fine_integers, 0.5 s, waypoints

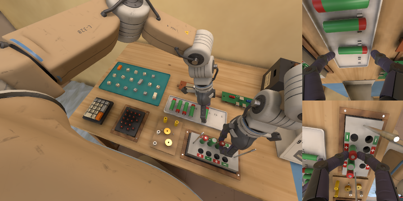R 328 -86 69, 0 1 -100, -94 -33 0, 13, tips 0 -15 146, 0 15 147. L 447 2 31, 8 -38 -92, 98 19 0, 76, tips 0 47 146, 0 -46 146. Base. Head 35 56. Camera 84 41 523, 46 32 -83, 57 -82 0
32845,-8581,6943,-25587,18128,62,1303,0,-1461,14583,0,1501,14651,44743,183,3067,17875,21718,-3586,7606,0,4691,14575,0,-4575,14639,0,0,0,6083,9698

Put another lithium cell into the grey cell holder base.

32837,-8574,6964,-25551,18051,25,0,0,-763,14300,0,437,14252,43562,-32,3031,17886,21701,-3597,7649,0,4715,14576,0,-4672,14640,10,46,5,6084,9698
